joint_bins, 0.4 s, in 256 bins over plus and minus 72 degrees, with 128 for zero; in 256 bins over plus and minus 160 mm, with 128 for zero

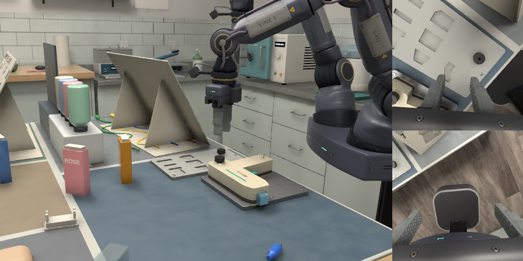R joints -29 27 6 80 -19 85 38, 444 -43 1102, 0 0 -100, 0 -100 0, 110. L joints -2 35 3 85 -24 63 -19, 527 214 944, 0 0 -100, -58 -82 0, 37. Torso joints 494. Base. Camera 652 1169 1195, -6 -96 -26, -100 5 2

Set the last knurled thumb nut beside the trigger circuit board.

128 128 128 128 128 128 128 255 113 134 115 132 136 119 194 86 128 128 128 128
